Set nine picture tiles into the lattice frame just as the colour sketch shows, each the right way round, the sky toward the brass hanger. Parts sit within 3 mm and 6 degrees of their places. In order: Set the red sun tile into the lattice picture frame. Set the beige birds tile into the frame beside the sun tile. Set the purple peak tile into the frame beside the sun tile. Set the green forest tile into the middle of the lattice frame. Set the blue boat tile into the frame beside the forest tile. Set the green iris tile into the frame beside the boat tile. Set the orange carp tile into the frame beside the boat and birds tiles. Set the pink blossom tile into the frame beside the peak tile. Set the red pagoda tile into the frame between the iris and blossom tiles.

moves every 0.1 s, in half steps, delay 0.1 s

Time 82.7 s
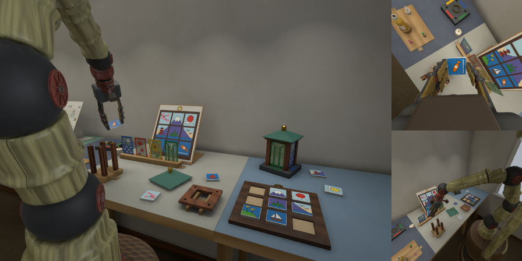C514 R412543463490589545583482553051e439451333

R596508456497538507500
R594508457490538507500
R593510458485538506500
R591510459482538505500
R590510458482538505500
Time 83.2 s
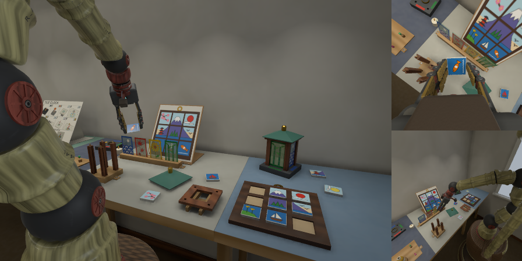C514 R435546452498589546597490524051e439452321

R589510456483538507500
R590510455485538506500
R591508456486538505500
R591510456489540505500
R591510456491540504500
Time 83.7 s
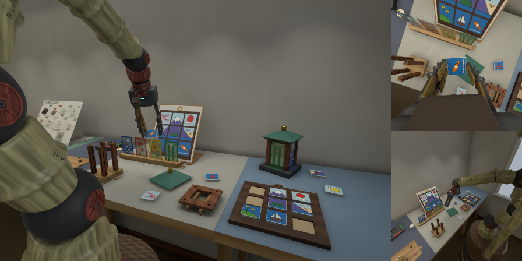C514 R457549442505594533600497492051e437451321

R591510456493540505500
R593508455495540503500
R595510454497542502500
R595510454497542502500
R590512455498540504500
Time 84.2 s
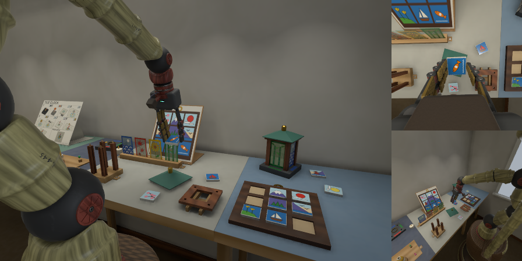C514 R479552432510596526591501459051e435451322

R587512457495538506500
R581512456488536508500
R578510458482534510500
R574510459480532514500
R571512458480532516500
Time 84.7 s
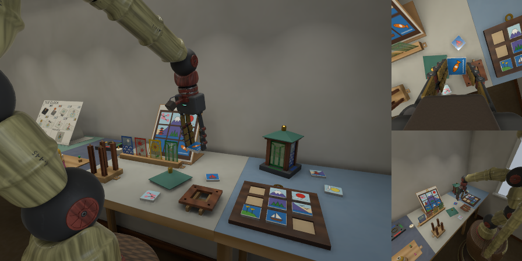C514 R500556421511598516573503432051e437451330

R571512456481534515500
R575514453484534511500
R580514450488536508500
R585516447495538503500
R588518441500540500500
